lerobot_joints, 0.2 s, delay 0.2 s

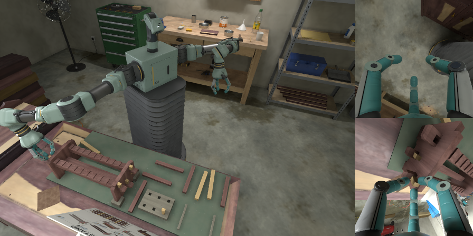R joints 103 65 91 73 -49 -126 -116, 70 -730 168, 34 17 -92, 85 36 38, 22, tips 0 -19 146, 17 9 147, -17 10 147. L joints 101 60 -81 138 -123 113 -57, 385 238 274, 26 -5 -97, -14 -99 2, 59, tips 0 37 146, 33 -19 147, -33 -19 147. Torso joints 333. Base. Camera 934 -697 969, -52 53 -67, 70 72 3
{"right_j1.pos": 102.8, "right_j2.pos": 64.7, "right_j3.pos": 91.5, "right_j4.pos": 73.0, "right_j5.pos": -48.7, "right_j6.pos": -125.6, "right_j7.pos": -115.9, "right_grip.pos": 16, "right_thumb_x.pos": 0.0, "right_thumb_y.pos": -19.5, "right_thumb_z.pos": 146.5, "right_index_x.pos": 16.5, "right_index_y.pos": 8.9, "right_index_z.pos": 146.8, "right_middle_x.pos": -16.6, "right_middle_y.pos": 9.7, "right_middle_z.pos": 146.7, "left_j1.pos": 101.1, "left_j2.pos": 59.5, "left_j3.pos": -80.6, "left_j4.pos": 137.6, "left_j5.pos": -123.4, "left_j6.pos": 113.1, "left_j7.pos": -56.6, "left_grip.pos": 42, "left_thumb_x.pos": 0.0, "left_thumb_y.pos": 37.3, "left_thumb_z.pos": 146.2, "left_index_x.pos": 32.8, "left_index_y.pos": -18.8, "left_index_z.pos": 146.7, "left_middle_x.pos": -32.8, "left_middle_y.pos": -18.8, "left_middle_z.pos": 146.7, "t1.pos": 333.1, "forward.pos": 0.0, "left.pos": 0.0, "turn_left.pos": 0.0}

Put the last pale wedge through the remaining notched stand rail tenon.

{"right_j1.pos": 111.5, "right_j2.pos": 50.1, "right_j3.pos": 81.8, "right_j4.pos": 83.9, "right_j5.pos": -49.0, "right_j6.pos": -131.8, "right_j7.pos": -108.9, "right_grip.pos": 16, "right_thumb_x.pos": 0.0, "right_thumb_y.pos": -18.7, "right_thumb_z.pos": 146.5, "right_index_x.pos": 16.7, "right_index_y.pos": 9.9, "right_index_z.pos": 146.9, "right_middle_x.pos": -16.6, "right_middle_y.pos": 10.0, "right_middle_z.pos": 146.7, "left_j1.pos": 101.1, "left_j2.pos": 59.6, "left_j3.pos": -80.7, "left_j4.pos": 137.5, "left_j5.pos": -123.4, "left_j6.pos": 113.1, "left_j7.pos": -56.7, "left_grip.pos": 42, "left_thumb_x.pos": 0.0, "left_thumb_y.pos": 37.5, "left_thumb_z.pos": 146.3, "left_index_x.pos": 32.9, "left_index_y.pos": -18.8, "left_index_z.pos": 146.8, "left_middle_x.pos": -32.9, "left_middle_y.pos": -18.8, "left_middle_z.pos": 146.8, "t1.pos": 333.1, "forward.pos": -0.1, "left.pos": -0.1, "turn_left.pos": 0.0}
